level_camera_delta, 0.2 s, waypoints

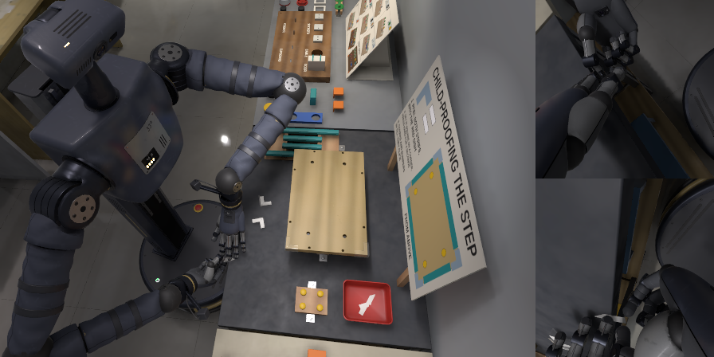R -209 1035 364, 59 0 81, 0 100 0, 4, tips 17 33 107, 18 61 108, 6 44 74, -10 40 66, -22 39 59. L -184 1010 464, 6 94 34, 18 -35 92, 29, tips 56 -104 75, 27 -143 97, 4 -153 102, -18 -145 97, -40 -122 85. Base. Camera 1035, -6 85 53, 100 7 0

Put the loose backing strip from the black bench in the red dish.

R500500500500500500501t500500500i499500500m500500500r500500500l501500500 L500502502503500500497t500500500i500500500m501506506r500500500l500500500 B500500500
